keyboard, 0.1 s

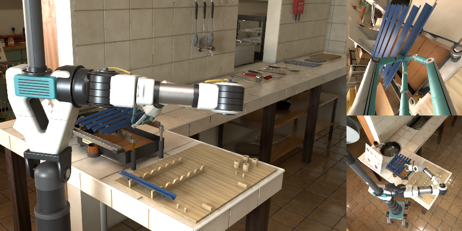R -160 577 1656, -52 65 56, 50 76 -42, 0, tips 0 -8 199, 5 3 199, -3 4 199. Base. Camera 743, 1 31 95, 100 -2 0

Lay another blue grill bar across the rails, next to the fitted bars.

> w1 thumb 0 -4 1 index 5 3 2 middle -5 3 2
